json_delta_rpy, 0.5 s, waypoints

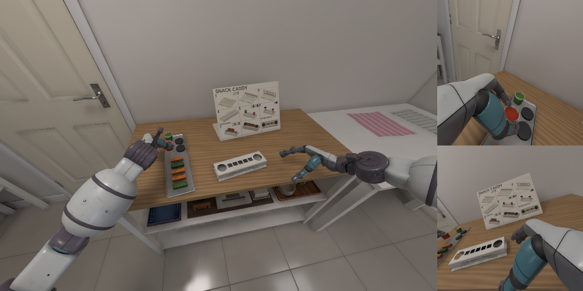R 529 -435 885, 20 74 -64, 96 -27 0, 119, tips 21 -14 152, 30 128 154, 6 130 155. L 816 82 891, 48 -53 -70, -74 -67 -1, 23, tips 22 -28 153, 22 -87 154, 8 -56 79. Camera 218 -22 1389, 70 -20 -68, -27 -96 0

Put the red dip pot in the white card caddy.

{"right": {"position": {"x": -0.2, "y": -0.4, "z": -0.2}, "thumb": {"thumb_x": 0.0, "thumb_y": -0.1, "thumb_z": 0.0}, "index": {"index_x": 0.0, "index_y": 1.1, "index_z": -0.1}, "middle": {"middle_x": 0.1, "middle_y": -0.2, "middle_z": -0.4}}, "left": {"position": {"x": -39.3, "y": -102.2, "z": 28.2}, "rotation": {"roll": 0.1, "pitch": 0.2, "yaw": -0.1}, "grip": 0.07, "thumb": {"thumb_x": 0.1, "thumb_y": -8.8, "thumb_z": -1.0}, "index": {"index_x": 1.2, "index_y": 8.5, "index_z": -0.9}, "middle": {"middle_x": 0.0, "middle_y": -0.1, "middle_z": -0.1}}}
